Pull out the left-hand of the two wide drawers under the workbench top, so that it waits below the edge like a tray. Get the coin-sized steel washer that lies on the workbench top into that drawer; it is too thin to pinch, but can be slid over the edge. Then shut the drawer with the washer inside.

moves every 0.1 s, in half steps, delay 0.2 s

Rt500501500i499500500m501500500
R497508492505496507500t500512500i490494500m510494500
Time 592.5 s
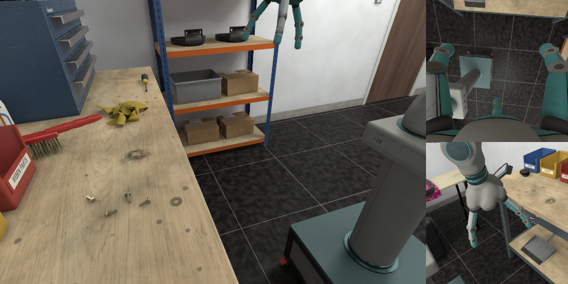C532 R550531457482597487512516598185t500394679i591553679m409553679e652455408

R489520477511488515500
R484532461515480522500t500510499i491495499m509495499
R482540454520476529500t500507499i491495499m509495499
R479542452522474533500t500506500i490494500m510494500
R477544450522474533500t500506500i490494500m510494500
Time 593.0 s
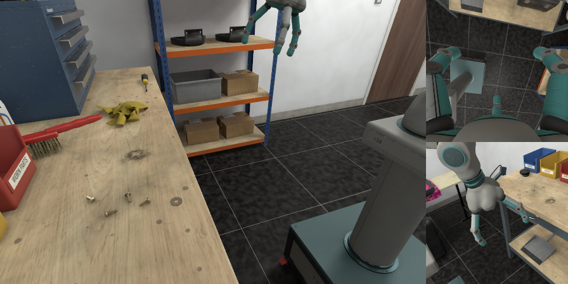C532 R547537451471595493499507600164t500408679i579546679m421546679e658455405

R477546448522474530500t500506500i489494500m511494500
R477546448523472528500t500507500i490494500m510494500
R477548448523470528500t500508500i490494500m510494500
R476550446522470530500t500509500i489494500m510494500
R474552445523470528500t500509500i490494500m510494500
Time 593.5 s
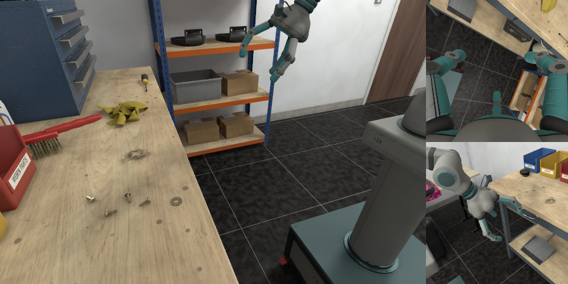C532 R540549437447585501475483595132t500419679i563537679m437536679e672457401

R473554444524470527500t500509500i490494500m510494500
R471554442524470527500t500509500i490494500m510494500
R470556441524470527500t500509500i490494500m510494500
R471558437524468524500t500512500i490494500m511494500e448500504
R469560432525468523500t500512500i489494500m511494500
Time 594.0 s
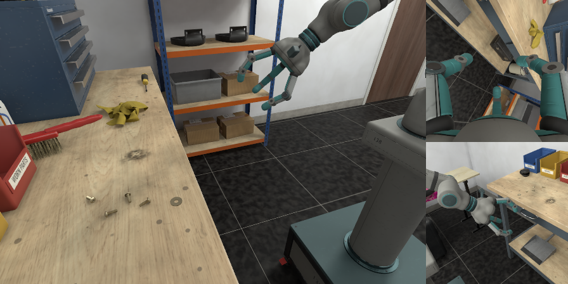C532 R531563422427568501458454578098t500433679i548528679m452527679e673459403

R465562428527468524500t500512500i496498500m505498500
R465564428527468524500t500512500i496498500m504498500
R466566430525468523500t500512500
R463566430525470523500t500503499i492495498m508495498
R463566430525470523500t500512496i480488492m520488492
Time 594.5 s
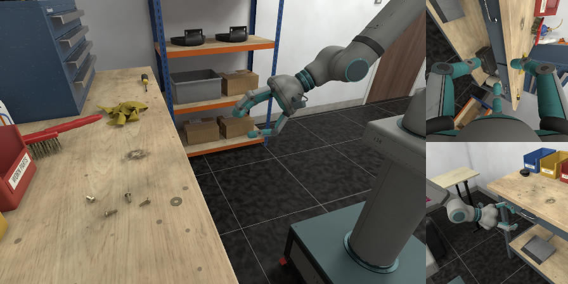C532 R522580404415553493451428549069t500453679i537522679m463522679e653461402

R463566430525472523500t500505499i495497498m505497498
R463568430525472523500t500513497i490495496m509495496
R463568430524474524500t500496503i512507505m488507505
R463568430523476526500m489506504
R463568430524476527500
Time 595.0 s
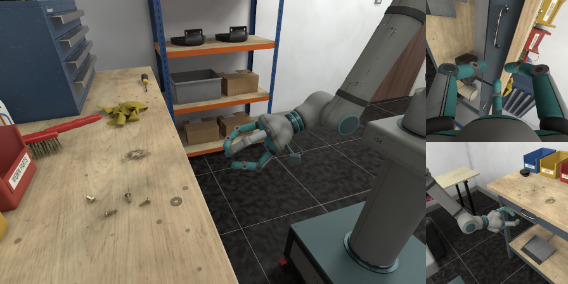C532 R511597384410538481459410516040t500466676i524514674m476514674e626473394

R468560440521480524500t500498500i504502501
R476546455512486519500
R486528474508490512500
R494512489
hold
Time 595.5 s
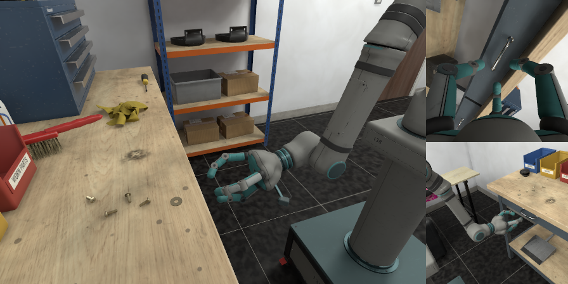C532 R503612368407523470477403494062t500459679i535520679m465520679e607494384

hold
R497500500t500501500i498499500m501500500
R478500494t500504500i495497500m504498500
R457502486
R448502483t500504500i495497500m504498500
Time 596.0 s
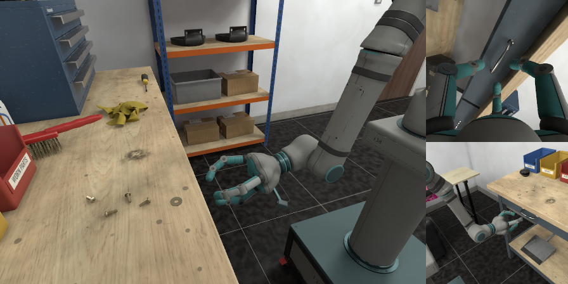C532 R501612367408523469479403493061t500460679i535520679m465520679e606497384

R451504483t500504500i495497500m504498500
R460504488t500504500i495497500m504498500
R468504491t500504500i495497499m504498500
R473504492t500504500i495497499m504498500
R474506490t500504500i495497500m504498500
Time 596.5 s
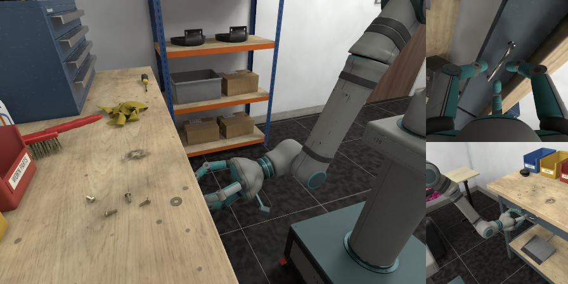C532 R489613363407522469479403493046t500467679i527515679m471517679e601501382

R474506490t500504500m504497500
R475506492t500504500i496498500m504497500
R486504495t500504500i495497500m504497500
Rt500504500i496497500m504498500
Rt500504500i496497500m504498500
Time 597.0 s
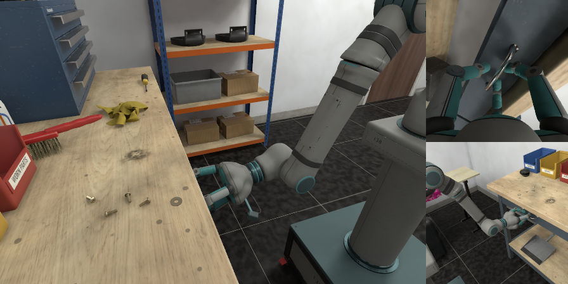C532 R482615361408523469479403493032t500473679i520512679m477513679e598505381

Rt500504500i495497500m504498500
Rt500504500i495497500m504497500
Rt500504500i495497499m505497500
Rt500504500i494496499m505497500
Rt500504500m505497500
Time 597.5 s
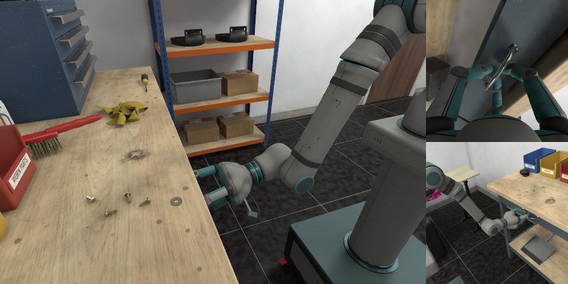C532 R482615361408523469479403493019t500479679i514509680m483510679e598505381

Rt500504500i495496499m505497499
Rt500504500i494496499m505497499
Rt500504500i494496499m505497499
Rt500504500m505497500
Rt500505500m505497499
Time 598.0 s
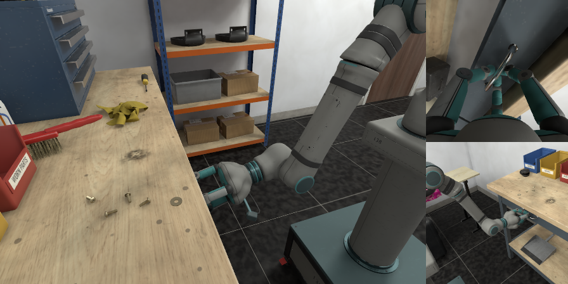C532 R481615361408522469479403493006t500486679i509507680m489507679e598505381

R510502504t500505500m505497499
R520502507t500501500m503498499
R535502512t500511493i482488487m517489488
R549504517t500523484i469479473m530481474
R568508523t500534475i460473460m538475462
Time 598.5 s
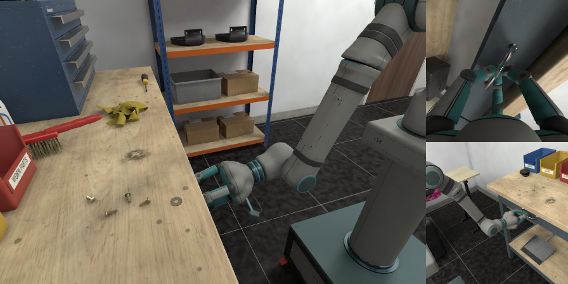C532 R483614361407522469479402493004t500487681i508508681m491507681e598504382

R582506528t500532477
R588504530
R591502530i462477463m537479465
R585502528
R578502527
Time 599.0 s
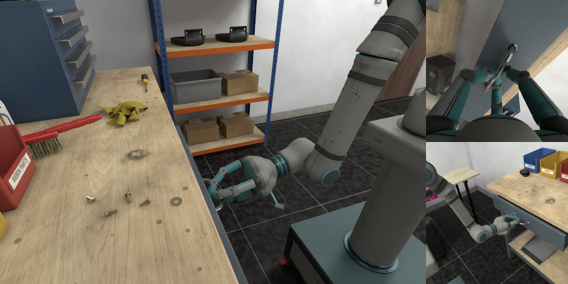C532 R502615367408523469478403493000t500491677i506504679m493503678e604499383

R564502522
R552502517
R538502512
R526502510
R514500505
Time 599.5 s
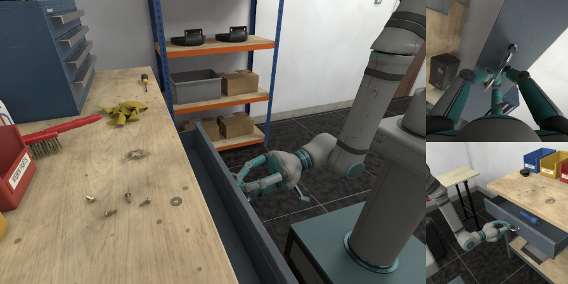C532 R519615373408523469478403493000t500491677i506504679m493503678e609495385

hold
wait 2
Rt500524483i467480468m533482470
Rt500506493i487492486m514493487
Rt500486500i512506498m490507498
Rt500482501i521512500m481513501
